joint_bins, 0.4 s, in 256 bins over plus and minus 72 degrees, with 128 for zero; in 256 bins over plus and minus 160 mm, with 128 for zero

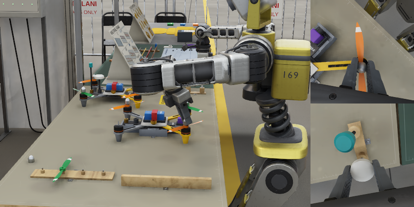R joints 116 96 -119 80 -92 86 -25, 311 -618 80, 0 -1 -100, 17 -99 1, 39. L joints 87 35 -96 125 -79 70 -53, 261 36 84, -29 -25 -92, -65 76 0, 18. Torso joints 419. Base. Camera -35 1641 619, 23 -93 -28, -97 -25 0

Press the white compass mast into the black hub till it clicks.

128 128 128 128 128 128 128 68 128 128 128 128 128 128 128 78 128 128 128 128
